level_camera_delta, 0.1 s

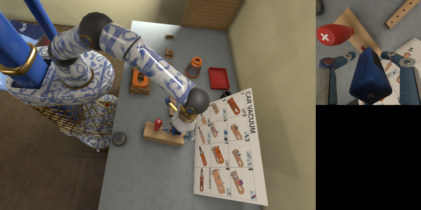R 140 643 205, 1 100 -1, 98 0 18, 69, tips 0 -43 147, 37 21 146, -37 21 146. Base. Camera 1582, 8 90 44, 100 -8 0

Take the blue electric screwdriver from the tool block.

R500509500500500500501t500500500i500500500m500500500 B500500500
